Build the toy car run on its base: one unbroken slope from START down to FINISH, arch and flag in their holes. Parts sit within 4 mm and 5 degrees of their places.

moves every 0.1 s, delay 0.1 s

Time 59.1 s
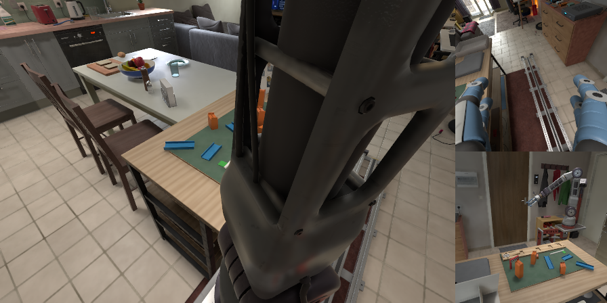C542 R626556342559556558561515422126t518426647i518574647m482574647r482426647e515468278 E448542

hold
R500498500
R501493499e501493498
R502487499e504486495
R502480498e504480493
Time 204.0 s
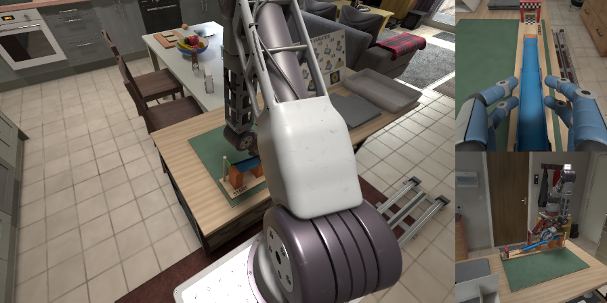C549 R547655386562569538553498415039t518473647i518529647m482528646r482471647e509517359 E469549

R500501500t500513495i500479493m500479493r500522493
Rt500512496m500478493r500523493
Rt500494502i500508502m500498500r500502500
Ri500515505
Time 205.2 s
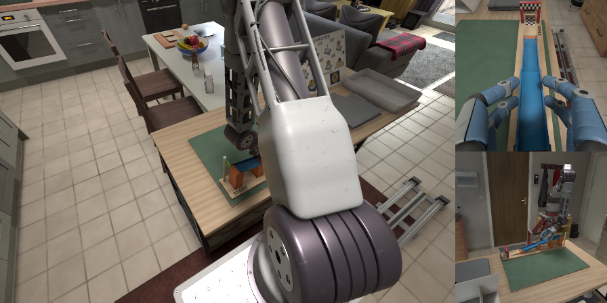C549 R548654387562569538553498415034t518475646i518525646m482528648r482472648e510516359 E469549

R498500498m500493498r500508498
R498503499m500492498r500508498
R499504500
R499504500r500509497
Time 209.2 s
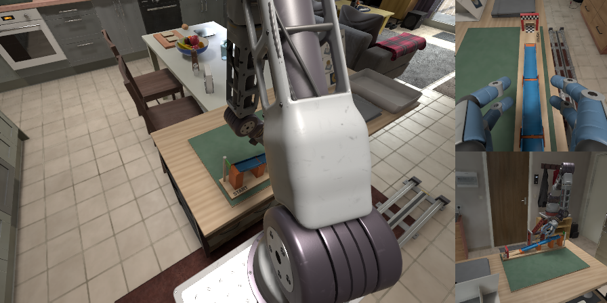C549 R546639385559571537552500415060t518462646i518538646m482538646r482462646e512501347 E469549

done
